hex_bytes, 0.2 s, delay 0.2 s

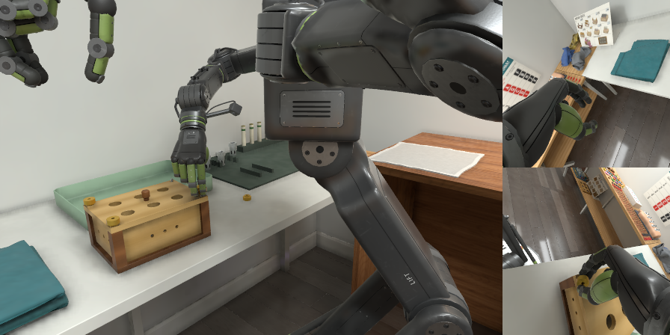R -128 310 797, 1 100 1, -1 1 -100, 15, tips 14 29 124, 23 59 124, 6 61 124, -10 41 62, -22 40 56. L -163 12 330, 0 100 0, 99 0 13, 34, tips 15 -23 124, 23 -71 126, 6 -71 125, -10 -40 66, -22 -39 60. Base. Camera 1192, -1 31 95, 100 3 0

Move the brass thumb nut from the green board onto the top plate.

8038047F17F5811B7AFF07F88217F58027E88048007E98018047FD7EE80080080080080B7FD800800800A68800800800800800800800800800800800800800800800800800800
